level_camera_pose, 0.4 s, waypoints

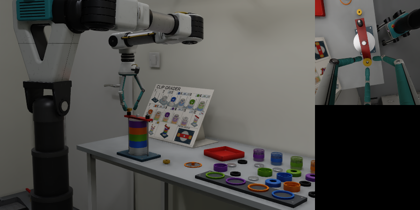R -129 275 1809, 0 100 0, -100 0 -5, 38, tips 0 -26 200, 22 13 199, -22 13 199. Base. Camera 1283, 0 14 99, 100 1 0
R468569702500600500400500495038t500500500i500500500m500500500 B500500500

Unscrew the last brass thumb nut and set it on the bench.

R468569702500600500442500581038i500501500m499500500
